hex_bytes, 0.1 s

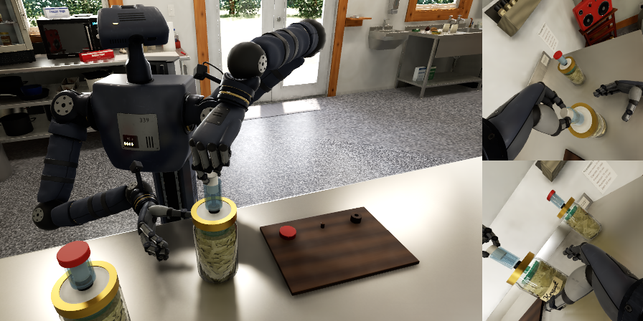R -153 480 555, 93 0 -38, -38 1 -93, 96, tips 15 -12 123, 21 106 124, 4 106 125, -13 107 122, -28 103 103. L -63 310 517, 0 100 0, 57 0 82, 8, tips 15 -31 124, 15 -63 125, 7 -45 63, -10 -42 56, -22 -42 51. Camera 568, -1 48 88, 100 2 0

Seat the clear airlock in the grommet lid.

800800800800800800000800800800800800800800800800800800800800800800808805816800800800FFF800800800800800800800800800800800800800800800
